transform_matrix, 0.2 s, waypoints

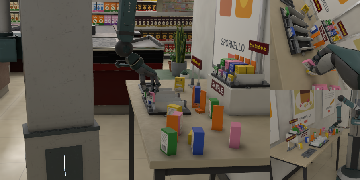R 45 -418 971, -23 -9 -97, 26 -96 3, 9, tips 15 33 125, 21 57 126, 4 57 125. Base. Camera -1331 148 1348, 91 -33 -24, -33 -94 1
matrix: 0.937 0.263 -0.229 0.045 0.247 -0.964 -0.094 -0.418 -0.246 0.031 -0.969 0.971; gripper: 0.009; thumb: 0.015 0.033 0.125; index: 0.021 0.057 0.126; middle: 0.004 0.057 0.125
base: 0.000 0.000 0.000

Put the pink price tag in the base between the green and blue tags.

matrix: 0.937 0.262 -0.230 0.046 0.247 -0.964 -0.094 -0.419 -0.246 0.031 -0.969 0.971; gripper: 0.000; thumb: 0.015 0.039 0.123; index: 0.021 0.053 0.124; middle: 0.004 0.055 0.125
base: 0.002 0.000 -0.003
